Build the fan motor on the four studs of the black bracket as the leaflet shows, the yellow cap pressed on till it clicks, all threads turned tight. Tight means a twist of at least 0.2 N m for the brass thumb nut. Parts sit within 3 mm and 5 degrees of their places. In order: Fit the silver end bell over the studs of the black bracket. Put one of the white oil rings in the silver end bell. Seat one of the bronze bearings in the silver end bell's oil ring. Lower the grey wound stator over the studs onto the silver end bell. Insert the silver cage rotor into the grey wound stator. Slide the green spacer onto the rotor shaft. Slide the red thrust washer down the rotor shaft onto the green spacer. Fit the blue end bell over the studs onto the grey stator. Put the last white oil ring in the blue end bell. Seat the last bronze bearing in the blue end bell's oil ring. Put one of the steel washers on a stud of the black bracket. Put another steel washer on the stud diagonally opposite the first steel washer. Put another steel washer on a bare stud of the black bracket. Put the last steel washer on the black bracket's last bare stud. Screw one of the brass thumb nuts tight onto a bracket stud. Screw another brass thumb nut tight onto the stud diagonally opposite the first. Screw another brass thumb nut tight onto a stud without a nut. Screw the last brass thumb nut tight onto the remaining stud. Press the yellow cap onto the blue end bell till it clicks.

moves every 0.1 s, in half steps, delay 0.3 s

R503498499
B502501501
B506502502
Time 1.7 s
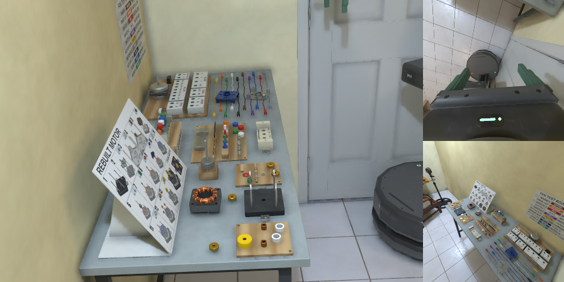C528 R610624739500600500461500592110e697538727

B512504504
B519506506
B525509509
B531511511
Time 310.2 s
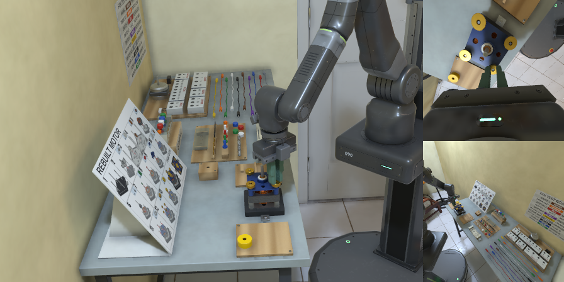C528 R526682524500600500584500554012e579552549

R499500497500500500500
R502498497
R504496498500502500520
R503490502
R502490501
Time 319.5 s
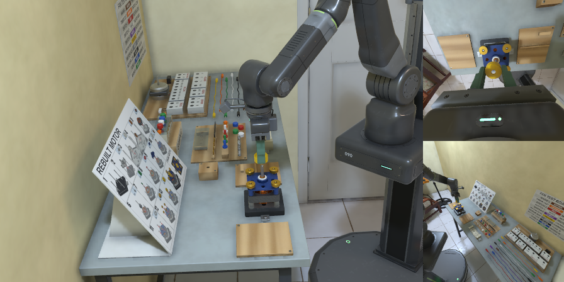C528 R517667531500600500502500600036e582547559

hold
R502516501499500497500
R502532501499500495500
R502530501
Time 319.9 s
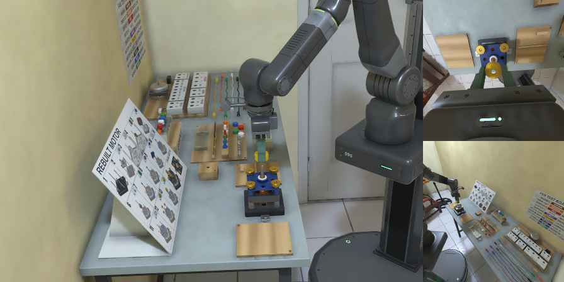C528 R518667532500600500502500600036e582547559

R502518501
R502506501
hold
R502500501
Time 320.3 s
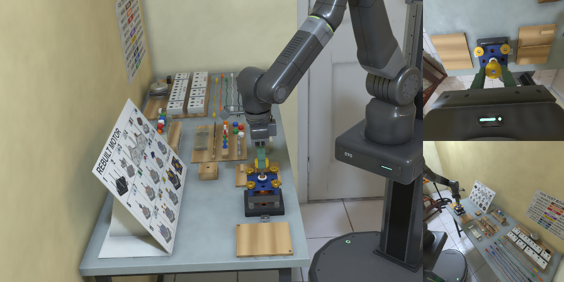C528 R518672532502600499502501600036e579549557

hold
R502502501
R502518501
R502534501
R502536501
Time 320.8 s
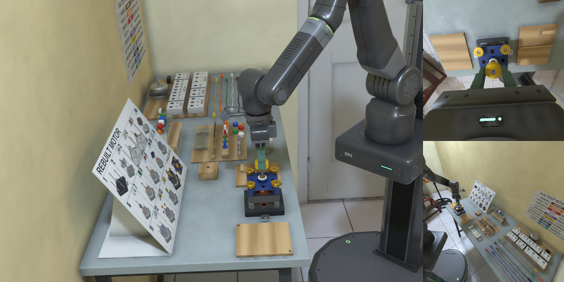C528 R518673532502600499502501600036e578549557

R502530501
R502522501
R503516499
R503514502
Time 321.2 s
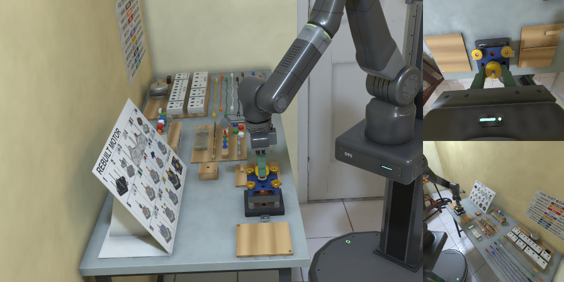C528 R518679532502600499502501600036e575552555

R503516502
R503516502
R503518502
hold
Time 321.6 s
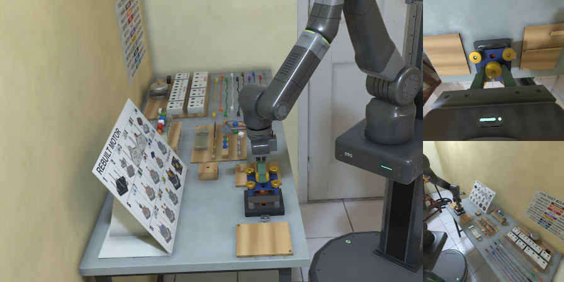C528 R518684532502600499502501600036e572554553

R503514502
hold
hold
R503504502
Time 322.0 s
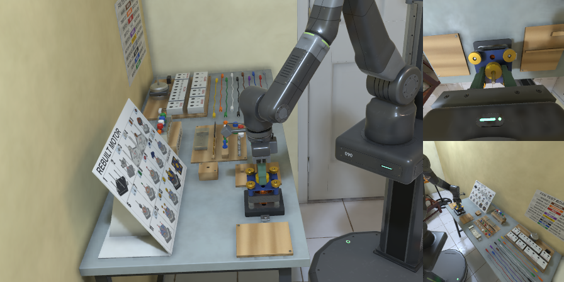C528 R518685532502600499501501600036e571554552

R503498502
R503496502
R503494502
hold
hold
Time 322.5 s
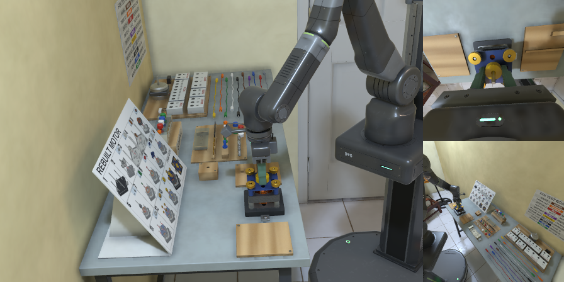C528 R518685532502600499502501600036e572554552

R502498501500500500500
hold
hold
hold
R502498501500500500510
R502498501500500500507
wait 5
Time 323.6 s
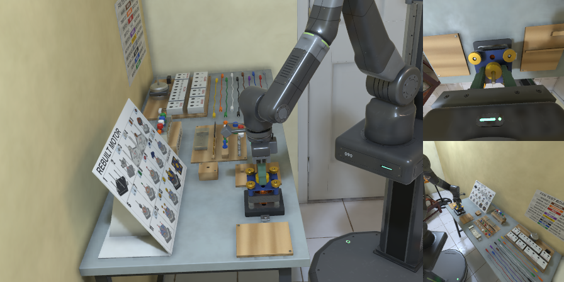C528 R518685532502600499502501600036e572554552

hold
R503478502
R503456502
R503444502
R503442502500502500540
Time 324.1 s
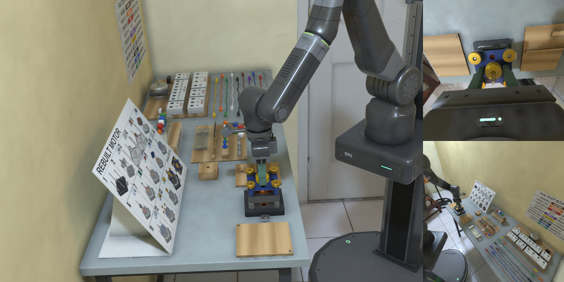C528 R518685532502600499502501600043e572554552

R512440500501502498540
R522438499501500498540
R535436500500500500540
R543438502500500500531
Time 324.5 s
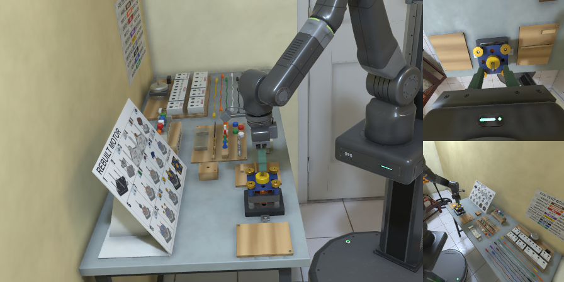C528 R518672532502600499502501600043e578549557

R537452501
R523470500
R512484500500500500500
R506494501
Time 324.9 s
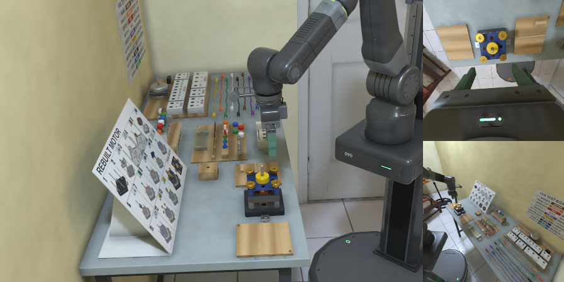C528 R526659532502600500502500600083e589543563

hold
hold
hold
hold
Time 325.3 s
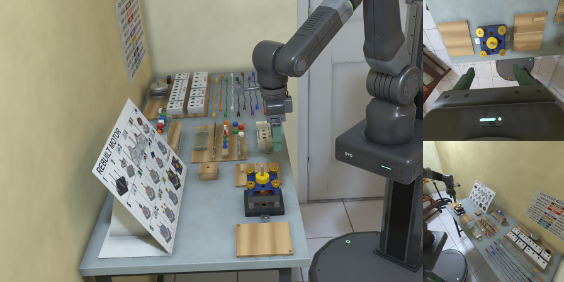C528 R528656532502600500502500600088e593541565

hold
hold
hold
hold
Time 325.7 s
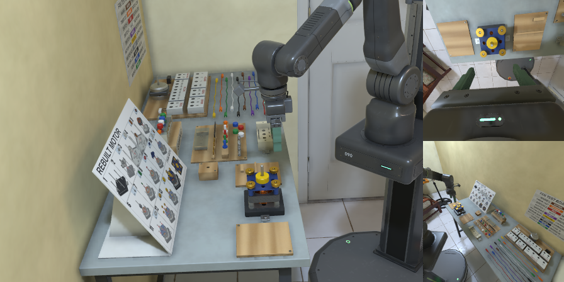C528 R528656532502600500502500600088e593541565

hold
hold
hold
hold
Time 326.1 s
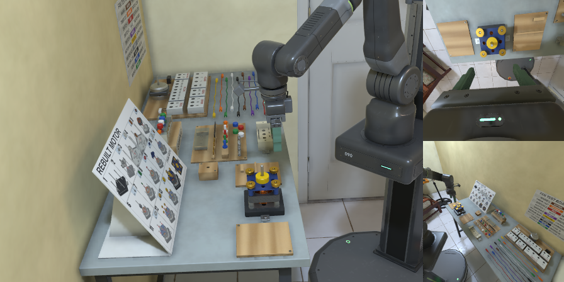C528 R528656532502600500502500600088e593541565

done
